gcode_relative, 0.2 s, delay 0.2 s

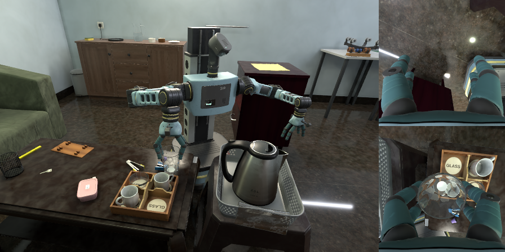R 527 -408 641, 23 -9 -97, -39 -92 -1, 62, tips 19 -39 131, 19 39 131, -19 38 131, -19 -37 131. L 354 445 463, 0 0 -100, 0 -100 0, 112, tips 19 66 131, 19 -66 131, -19 -66 131, -19 66 131. Base. Camera 1157 -583 1117, -82 33 -47, 36 93 2

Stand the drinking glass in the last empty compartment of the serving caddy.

T1 G91 G1 X10.1 Y-17.4 Z-29.1 A0.0 B0.0 C0.0 S47.3
